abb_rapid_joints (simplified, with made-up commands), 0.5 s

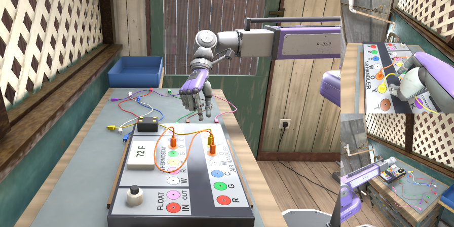R joints -3 89 80 42 -76 -45, 623 172 142, -25 26 -93, 66 75 4, 7, tips 15 29 122, 15 67 123, 7 36 86, -8 31 78, -18 32 70. Torso joints 686. Base. Camera 738 908 467, -2 -92 -40, -100 2 0
MoveAbsJ [-2.7,89.3,80.5,42.3,-76.4,-44.9], v10, fine, tool0;
g_MoveTo 7.5;
Set_thumb [15.1,29.2,122.1];
Set_index [15.1,66.9,122.8];
Set_middle [6.5,36.4,86.3];
Set_ring [-8.3,31.2,78.3];
Set_little [-18.0,32.5,70.2];
Set_torso [686.3];
Set_base [0.0,0.0,0.0];

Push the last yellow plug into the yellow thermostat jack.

MoveAbsJ [-1.6,92.7,140.9,32.9,-74.0,-52.2], v500, fine, tool0;
g_MoveTo 0.0;
Set_thumb [19.3,63.3,106.7];
Set_index [22.0,31.5,109.4];
Set_middle [6.6,33.9,81.5];
Set_ring [-8.4,29.7,73.2];
Set_little [-16.8,31.8,66.2];
Set_base [-0.1,0.1,0.0];
